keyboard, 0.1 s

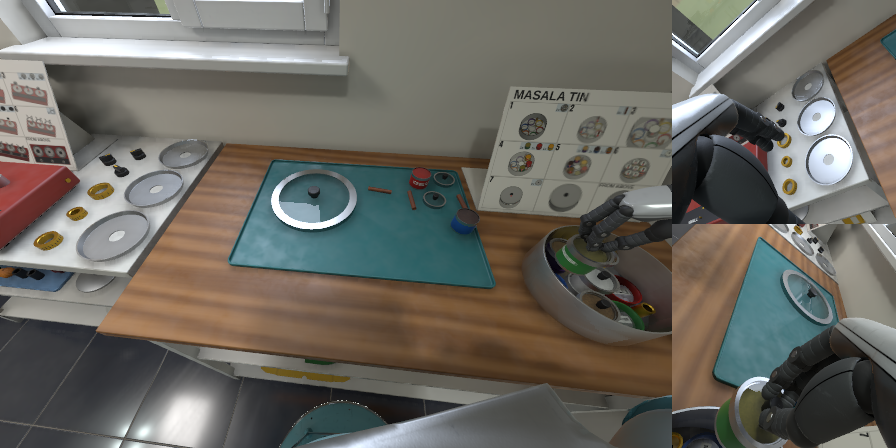R 440 331 232, -5 100 2, -90 -5 42, 6, tips 15 36 124, 25 56 125, 6 57 125. L -466 98 129, 0 100 0, 20 0 -98, 96, tips 15 12 123, 21 -106 124, 4 -106 125. Base. Head -11 50. Camera 496, 0 77 64, 100 0 0

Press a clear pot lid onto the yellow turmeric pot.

R> d20 s11 x6
